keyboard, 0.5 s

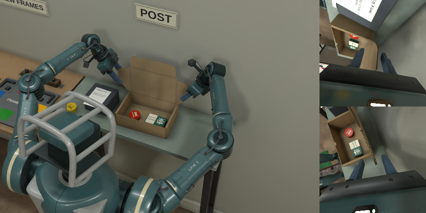R 110 1116 1192, -45 84 30, 53 -2 85, 51. L -172 1117 1302, 52 85 -7, 15 -1 99, 49. Base. Camera 1266, 0 71 71, 100 0 0

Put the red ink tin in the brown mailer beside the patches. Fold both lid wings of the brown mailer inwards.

R> a1 s2 x41 L> s3 x40
